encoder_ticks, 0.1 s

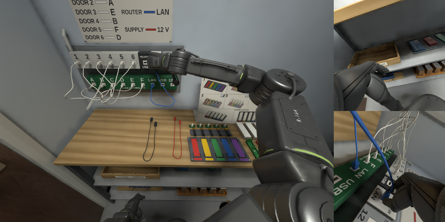R joints 106 54 -94 103 35 -40 -16, 666 -219 1155, 89 -40 -20, 41 91 0, 2, tips 13 30 103, 13 50 105, 6 38 53, -9 36 47, -19 35 42. L joints -29 3 -26 126 0 -69 23, 262 18 662, -23 -32 -92, -97 13 20, 81, tips 13 10 103, 18 -89 104, 3 -90 105, -11 -90 102, -24 -88 86. Torso joints 646. Base. Head -24 40. Camera 122 -33 1326, 70 -31 -64, -41 -91 0
3253,2658,984,3218,2451,1594,1865,2,13,30,103,13,50,105,6,38,53,-9,36,47,-19,35,42,1719,2087,1755,3484,2048,1267,2306,81,13,10,103,18,-89,104,3,-90,105,-11,-90,102,-24,-88,86,646,0,0,2048,1774,2503

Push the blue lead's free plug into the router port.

3250,2651,981,3197,2452,1603,1860,0,15,46,97,16,33,98,6,38,53,-9,37,47,-19,35,42,1724,2084,1755,3480,2048,1265,2306,81,13,10,103,18,-89,104,3,-89,105,-11,-90,102,-24,-88,86,646,0,0,2048,1775,2504
